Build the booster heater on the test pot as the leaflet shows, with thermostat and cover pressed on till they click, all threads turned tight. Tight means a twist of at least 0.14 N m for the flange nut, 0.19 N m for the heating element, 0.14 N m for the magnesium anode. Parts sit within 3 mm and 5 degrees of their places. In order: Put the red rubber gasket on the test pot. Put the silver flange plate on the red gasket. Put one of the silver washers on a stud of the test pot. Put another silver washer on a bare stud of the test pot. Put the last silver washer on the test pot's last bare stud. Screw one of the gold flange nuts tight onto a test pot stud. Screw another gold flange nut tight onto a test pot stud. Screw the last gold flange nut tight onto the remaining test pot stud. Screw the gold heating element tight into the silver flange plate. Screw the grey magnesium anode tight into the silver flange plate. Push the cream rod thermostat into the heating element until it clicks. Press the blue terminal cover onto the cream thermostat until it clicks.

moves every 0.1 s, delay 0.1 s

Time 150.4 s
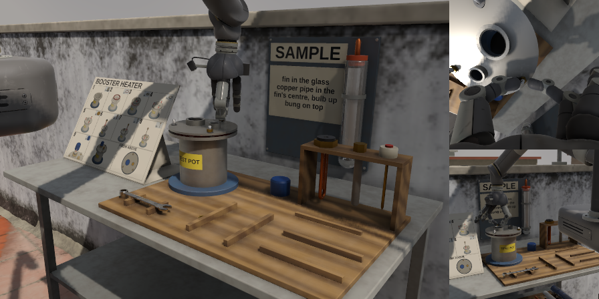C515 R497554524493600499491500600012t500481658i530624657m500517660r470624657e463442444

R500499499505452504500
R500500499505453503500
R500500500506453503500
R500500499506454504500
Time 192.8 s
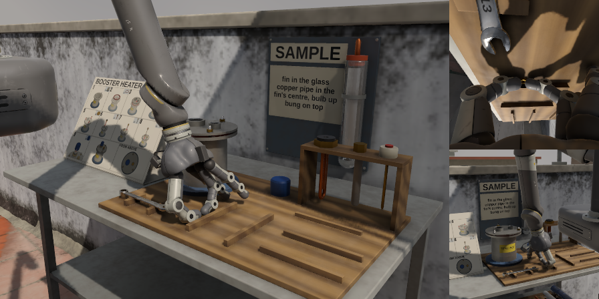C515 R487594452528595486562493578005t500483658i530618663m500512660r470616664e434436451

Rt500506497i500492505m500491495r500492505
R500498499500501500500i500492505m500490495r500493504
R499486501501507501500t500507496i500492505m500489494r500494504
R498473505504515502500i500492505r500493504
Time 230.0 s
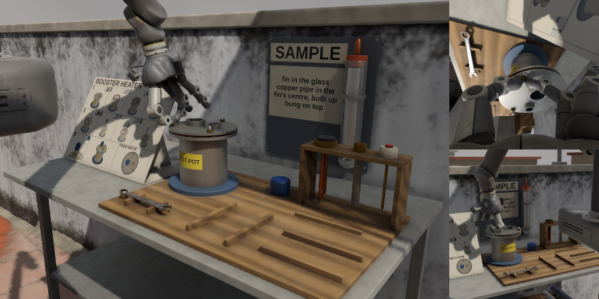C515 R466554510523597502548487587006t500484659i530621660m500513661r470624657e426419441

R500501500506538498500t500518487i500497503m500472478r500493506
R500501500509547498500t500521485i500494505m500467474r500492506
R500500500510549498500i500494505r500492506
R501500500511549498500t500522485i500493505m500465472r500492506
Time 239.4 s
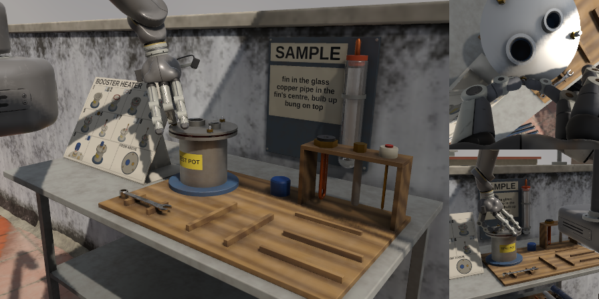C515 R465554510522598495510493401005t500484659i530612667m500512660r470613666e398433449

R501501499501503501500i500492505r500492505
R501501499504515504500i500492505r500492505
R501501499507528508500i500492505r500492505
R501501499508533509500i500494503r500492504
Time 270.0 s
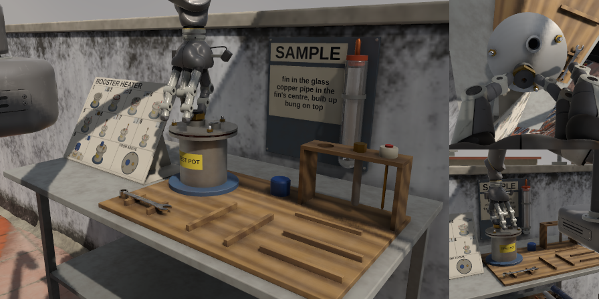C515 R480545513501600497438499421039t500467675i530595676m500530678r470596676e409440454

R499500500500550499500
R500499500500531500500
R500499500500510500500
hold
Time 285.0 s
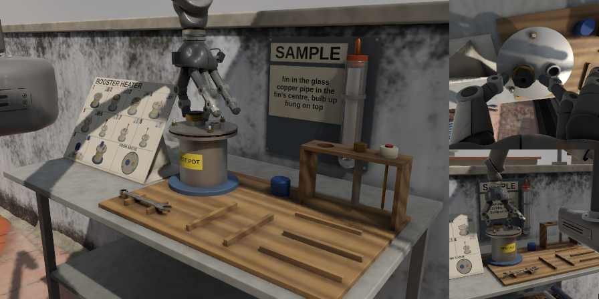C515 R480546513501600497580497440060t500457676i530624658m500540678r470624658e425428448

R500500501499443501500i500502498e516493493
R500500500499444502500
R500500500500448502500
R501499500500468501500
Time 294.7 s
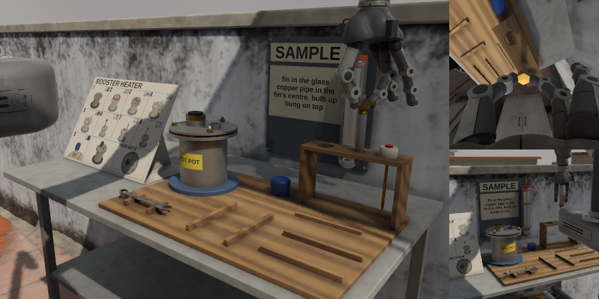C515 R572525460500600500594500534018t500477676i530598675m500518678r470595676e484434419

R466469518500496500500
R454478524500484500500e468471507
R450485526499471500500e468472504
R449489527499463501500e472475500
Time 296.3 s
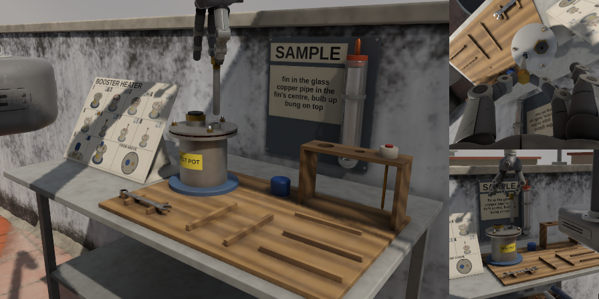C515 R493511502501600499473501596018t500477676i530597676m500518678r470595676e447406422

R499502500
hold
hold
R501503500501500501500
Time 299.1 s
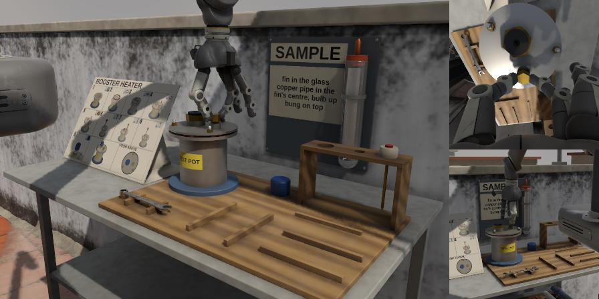C515 R493545502498600503590501543018t500477676i530597676m500518678r470595676e443419438

R500500500499554502500
R500500501499554502500e480509513
R500500501498554501500
R500500501498554501500
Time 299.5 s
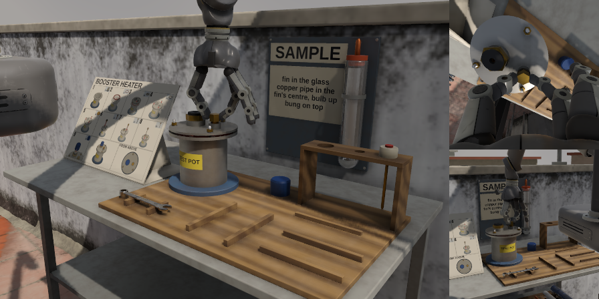C515 R493545501498600502592503462018t500477676i530597676m500518678r470595676e434423443

R500500501499554501500
R500500501499554501500
R500500501499554501500
R501500501499554501500
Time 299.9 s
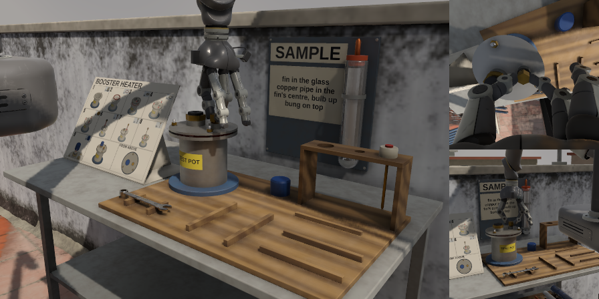C515 R493545501498600502533503406018t500477676i530597676m500518678r470595676e426428448

R501500501499554501500
R501500501499554501500
R501500500499554501500
R501500500499550501500
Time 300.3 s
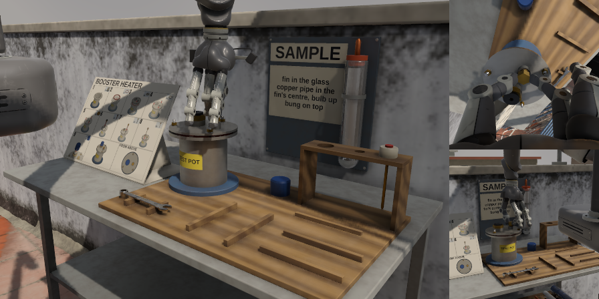C515 R492545502498600502452501412018t500477676i530597676m500518678r470595676e418435452

R501500500500531501500
hold
R502500499500501500500
hold
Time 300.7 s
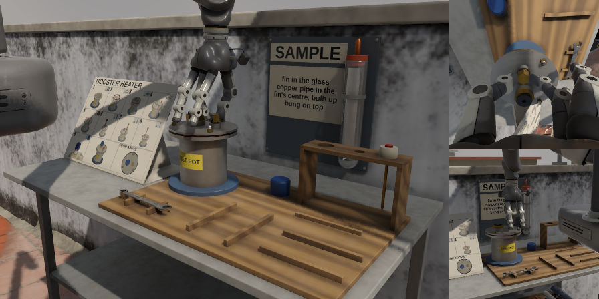C515 R492545502498600503430500429018t500477676i530597676m500518678r470595676e416437453

hold
Rt500511496m500483493
R501500500500498500500t500504499m500494498
R501501499500495500500t500499500m500501500
R501501499500489500500t500498500m500501500
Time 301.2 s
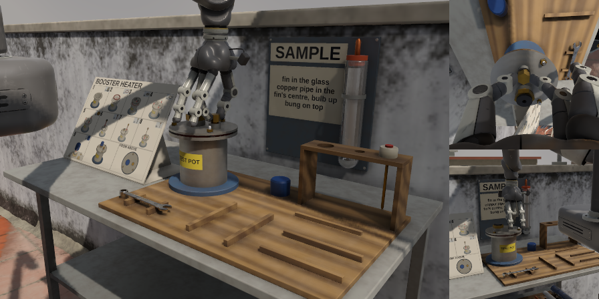C515 R492545502498600503431501428019t500477676i530597676m500520678r470595676e416437453

R501501499500472499500t500496500m500502500
R501500499501455499500t500496500m500503500
R501499499501448499500t500494500i500513492m500507500r500515492
R501499499501447499500i500517490m500507499r500520489
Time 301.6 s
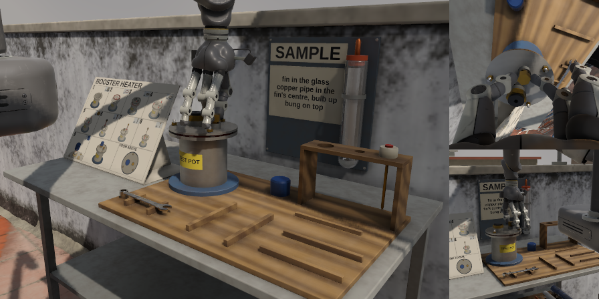C515 R493546502498600502475502403027t500473676i530598676m500523678r470595676e422431450

R500500500501447499500t500499500i500516490m500504500r500519488
R500500500501447499500i500515489m500501500r500514489e516489491
R500500500501447499500t500501500i500511491m500499500r500511491
R500500501502447499500i500508493
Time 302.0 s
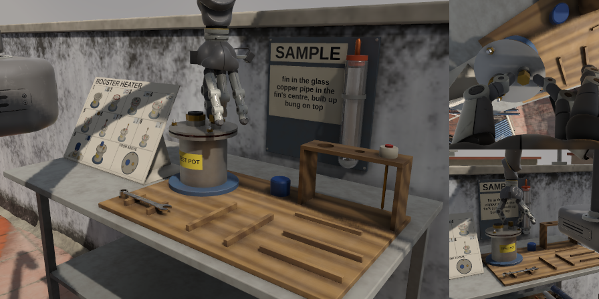C515 R493546502498600502554503416035t500470676i530618662m500528678r470618662e429426446

R501499500502447499500
R501499499501448499500i500502498r500502499
R500500500501448499500
R499500501501447499500
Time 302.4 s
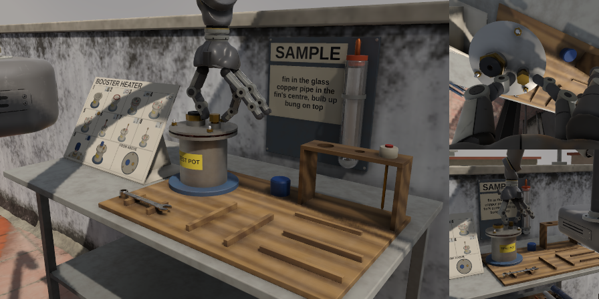C515 R493546502498600502598502482034t500470676i530624657m500528678r470625657e438421441

R500499501501447499500
R500499500501447499500
R500500500501447499500
R500500500501447499500
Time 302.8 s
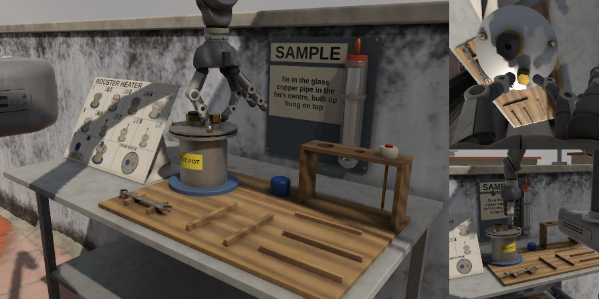C515 R493546502498600502579500561034t500470676i530624657m500528678r470625657e446419436

R500500500501448499500e514498492
R500500500501448499500
R499500500501447499500
R500500499501451499500
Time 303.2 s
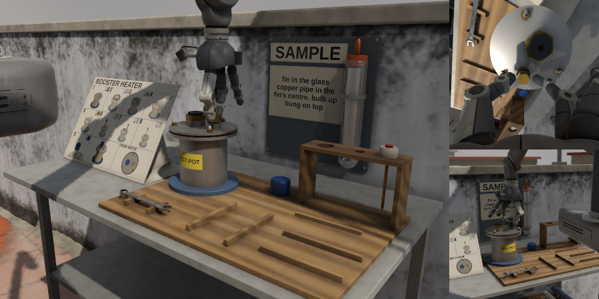C515 R493546502498600502510498599034t500470676i530624657m500528678r470625657e453418432

R500500499501470500500
hold
R500500500500499500500
hold
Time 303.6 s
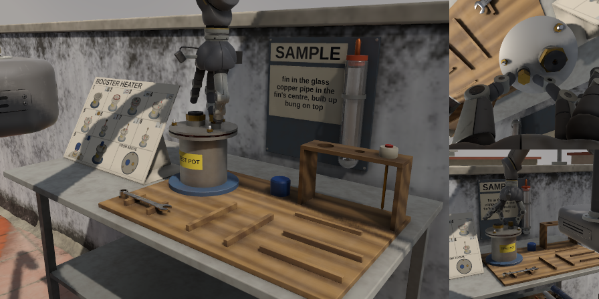C515 R493546502498600503473497596034t500470676i530624657m500528678r470625657e455418431

R500500500t500505500m500496500
R499500500500501500500t500512500m500488500
R499500500499502500500t500502500m500499500
R499499500499502500500t500505499i500498502m500493498r500498502
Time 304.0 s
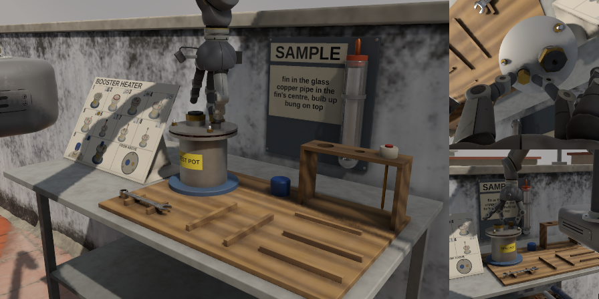C515 R493546502498600502473497596022t500476676i530624657m500521678r470625657e455418431

R500500501500506500500t500508496i500495505m500488495r500495504
R501500500500525500500t500514494i500493506m500480492r500493506
R501500500499545501500i500492506r500492506
R500499500499553501500t500514495i500492506m500481493r500492506
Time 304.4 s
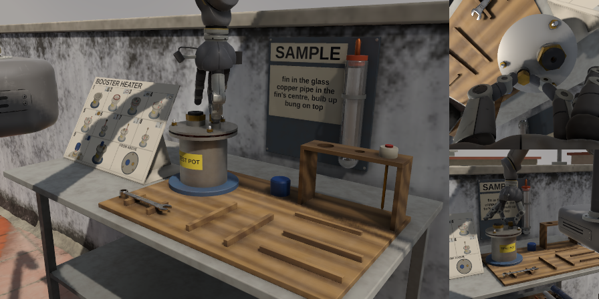C515 R493546502498600502501498600018t500477675i530619662m500519677r470619662e452419433

R500499500499553501500i500492506r500492506
R500499500499553501500i500492505r500492505e481503511
R500499500499554501500i500492505r500492505
R500499500499554501500i500492505r500492505
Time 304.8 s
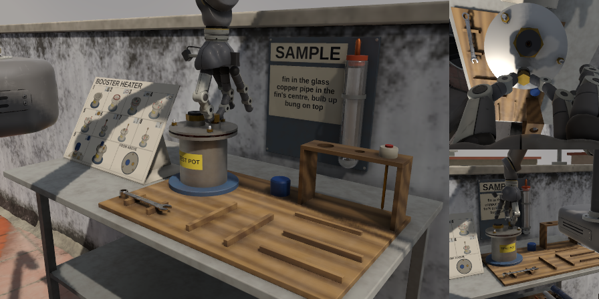C515 R493546502498600502574500567018t500477675i530608669m500519677r470609669e444420437

R500499499499554501500i500492505r500492505
R500499499498553501500i500492504r500493504
R500500499498553501500
R500499499499553501500
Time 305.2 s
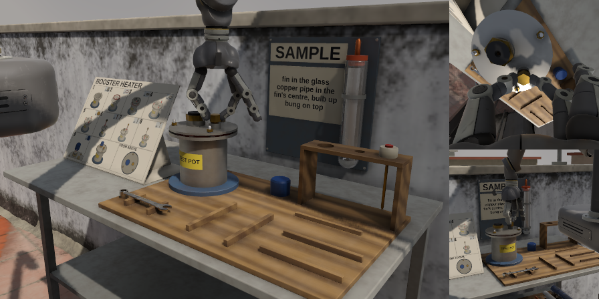C515 R493546502498600502599502490018t500477676i530599675m500519677r470600674e436422442

R500499499499554501500i500497501r500498500
R499500500499554501500
R499499500499553501500i500498501r500498501e480512512
R499499500499553501500r500497501
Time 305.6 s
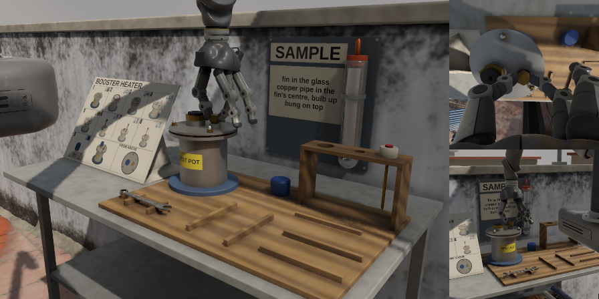C515 R493546502498600502559502420018t500477676i530595676m500519677r470597675e428427447

R500500500499554501500
R500500500499554501500
R500499500499553501500
R500500500499553501500
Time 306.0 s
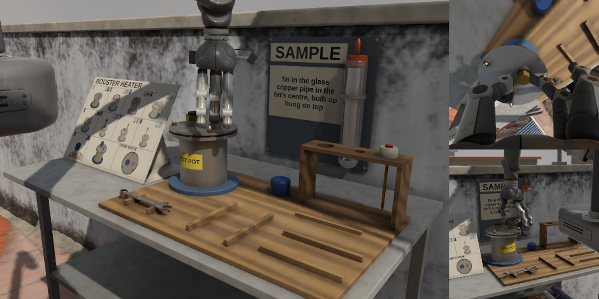C515 R493546502498600501481501402018t500477676i530595676m500519677r470594676e420433451

R499500500500550501500
R500499500500531500500
hold
R500499500500501500500
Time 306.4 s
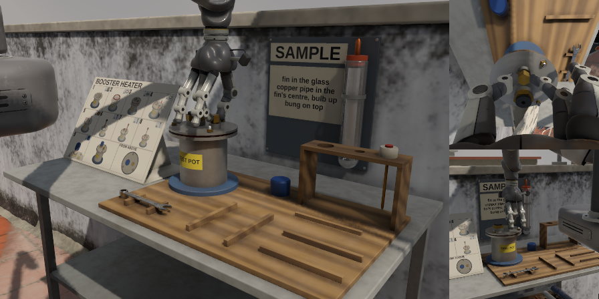C515 R493546502498600502430500429018t500477676i530595676m500519677r470594676e416438454

hold
Rt500511497m500486495
R500499500500499500500t500504499m500495499
R500500500500498500500t500499500m500501500
R500500500500496500500t500498500m500502500
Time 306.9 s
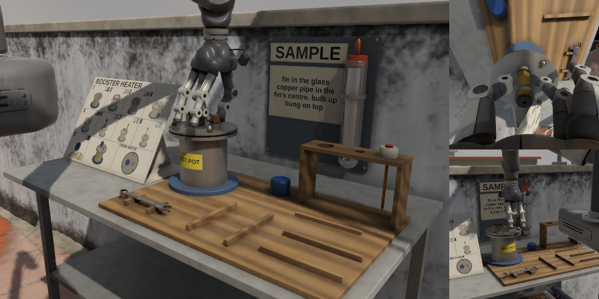C515 R493546502498600502430500428020t500477676i530595676m500520677r470594676e416438454

R500500500500490500500t500497500m500503500
R500500499501473500500t500496500m500503500
R500500499501456499500t500496500i500515492m500505500r500514493
R501499499501448499500i500519489r500520489
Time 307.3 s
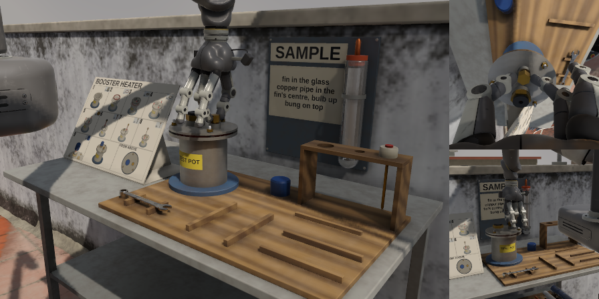C515 R493546502498600502455501411027t500473676i530595676m500523677r470595676e420434452

R501500500501446499500i500519488
R501500500502447499500t500499500i500515489r500515490e516486490
R500499500502447499500i500511491r500512491
R500499500501447499500i500508494r500509493
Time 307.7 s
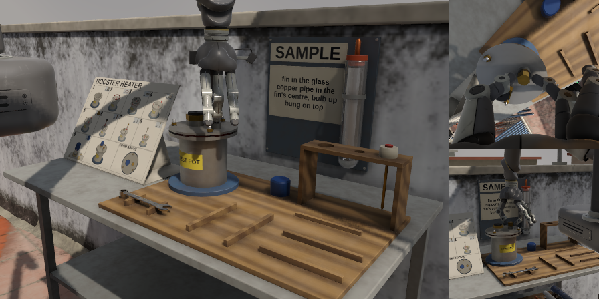C515 R493546502498600502535503406032t500471676i530618662m500527678r470617663e427427447

R500500500501447499500m500501501r500505496
R500500500501447499500
R500499500501447499500r500501499
R500499500501447499500
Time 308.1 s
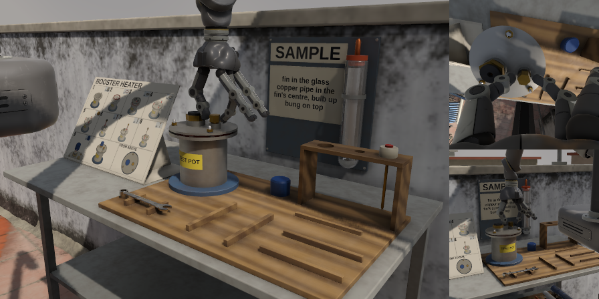C515 R493546502498600502593502462033t500471676i530625657m500528678r470625657e435422442

R501500500501447500500
R501500500501448500500r500502498
R500500500501448499500
R499500500501447499500
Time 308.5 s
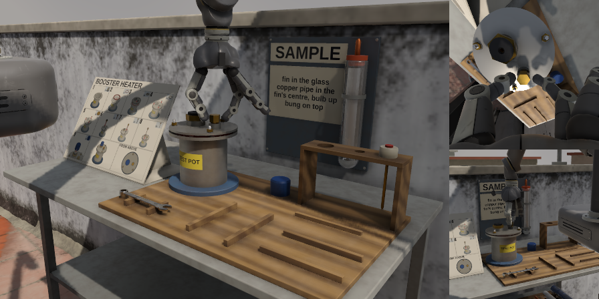C515 R493546502498600502591501542033t500471676i530624657m500528678r470623659e444420438

R499499500501447499500
R500499500501448499500e513497492
R500500500501447499500
R500501500501447499500
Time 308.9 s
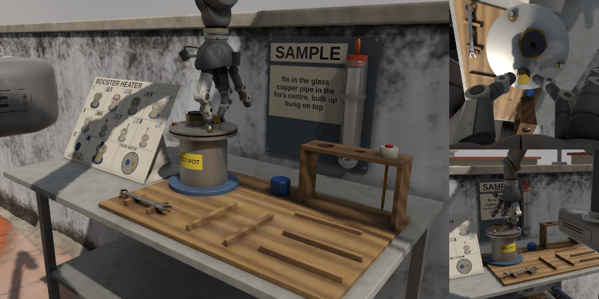C515 R493546502498600502531499595033t500471676i530624657m500528678r470623659e450419434

R500500500501451499500
R500500500500470500500
R500500500500490500500
R500500500
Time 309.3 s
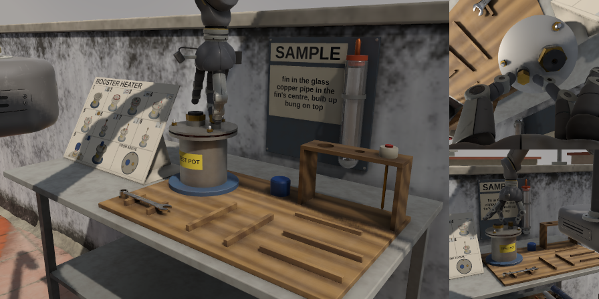C515 R493546502498600502473498596033t500471676i530624657m500528678r470623659e455418431

hold
Rt500505500m500495500r500502498
R500500499500501501500t500511500m500488500
R500500499t500505499m500493498r500501499
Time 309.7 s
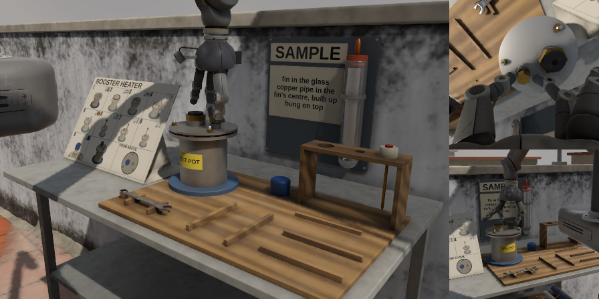C515 R493546502498600502473498596029t500473676i530624657m500525679r470623659e455418431

R500500499500502500500t500501500m500497500r500502498
R500500500500507500500t500504499m500494498
R500499500500525501500t500510497i500497503m500485495r500499500
R501500500499544501500t500515494i500493506m500478491r500495504
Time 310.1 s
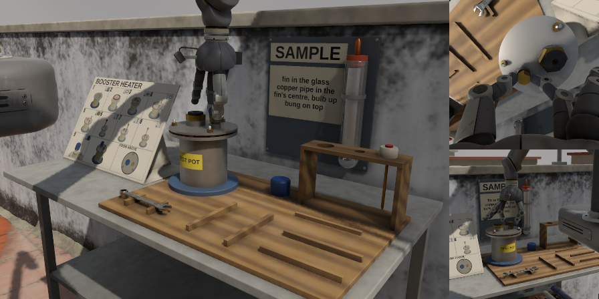C515 R493546502498600502484498599020t500476676i530624657m500520678r470622660e454418432

R501500500498553501500t500516494i500491508m500477491r500493506
R501499500499554501500i500492506r500494504
R501499500499554501500i500491506r500495503e480502510
R501499499499554501500i500494504r500496503
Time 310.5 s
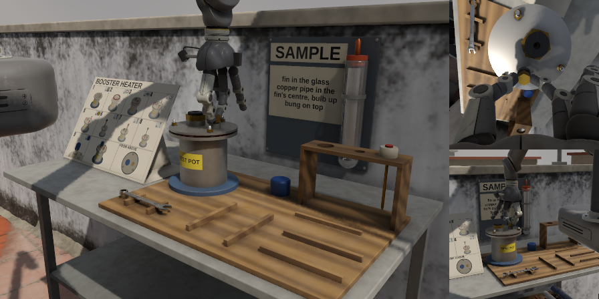C515 R493546502497600502560500580018t500478676i530612667m500519678r470612668e446419436

R501499499498553501500r500492505
R501499499498553501500
R501500499499553501500i500503498r500497501
R500500499499554501500m500479491r500498501
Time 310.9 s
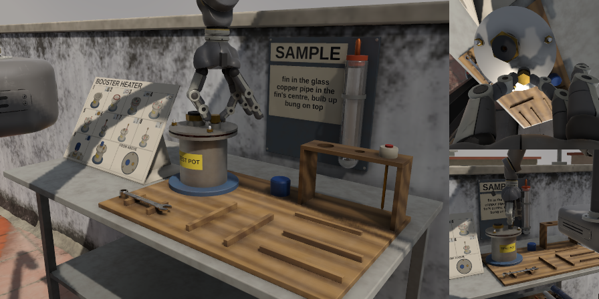C515 R493546502498600502599502510018t500477676i530604673m500519678r470604673e439421441

R500499499498554501500r500496502
R500500499498553501500
R500500499499553501500
R500499499499554501500r500497501
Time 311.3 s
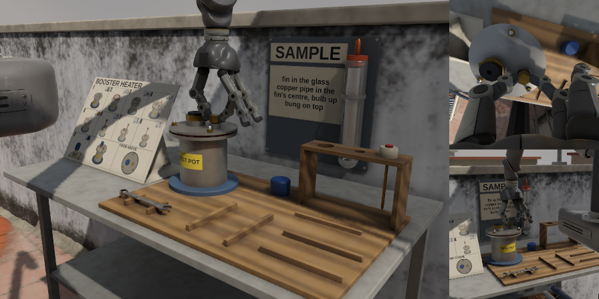C515 R493546502498600502575503434018t500477676i530604673m500519678r470600674e431425445

R500499499499554502500e481513512
R500500499499553502500r500497501
R500500499499553501500r500497501
R500499499498553501500
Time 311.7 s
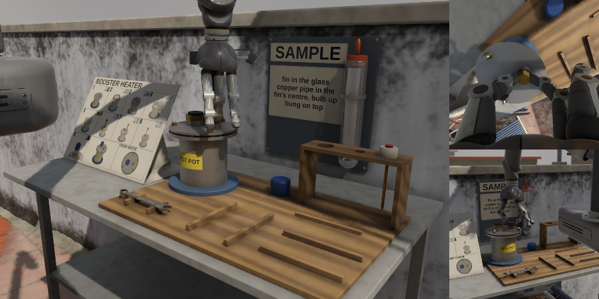C515 R493546502497600502501502400018t500477676i530604673m500519678r470597675e422431450

R500500499498553501500
R500500499499550501500
R500499499500531500500
R500499499500510500500
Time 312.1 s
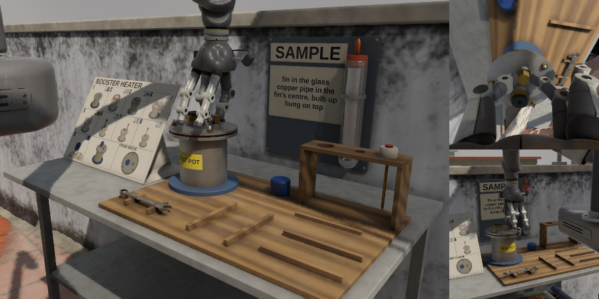C515 R493546502498600502432500427018t500477676i530604673m500519678r470595676e416438454

hold
hold
Rt500508497i500502499m500489496
R501499499500498500500t500499500i500501500m500499500
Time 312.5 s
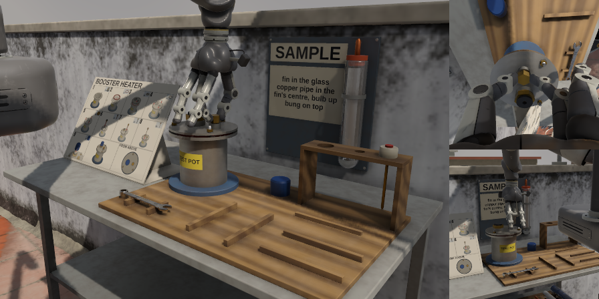C515 R493546502498600502429500429018t500477676i530604673m500519678r470595676e416438454

R501499499500496500500t500498500m500501500
R500500499500490500500t500497500m500502500
R500500499501473500500t500497500m500503500
R500500500501455499500t500494500i500506496m500507500r500508496
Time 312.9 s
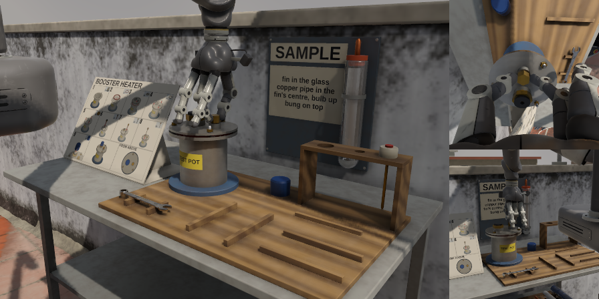C515 R493546501498600502446501416024t500474676i530604673m500522678r470595676e418436453

R501499500501448499500i500508495m500506500r500517491
R500499500501447499500t500498500i500514490r500517490
R500500500502447499500i500510493r500516489
R500500500502447499500i500507495r500514490
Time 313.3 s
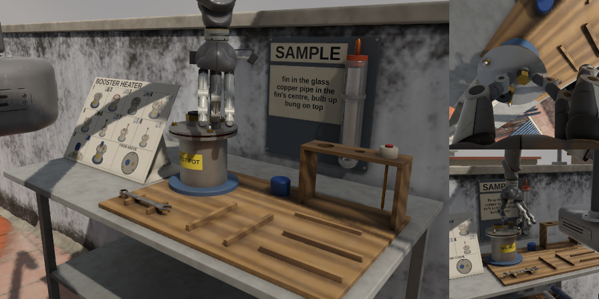C515 R493546501498600502525503403034t500470676i530615665m500527678r470613666e426428448

R501500500501447499500i500506495
R501499500501447499500i500506495r500506495
R500500500501447499500e516492491
R500500500501447499500i500505496
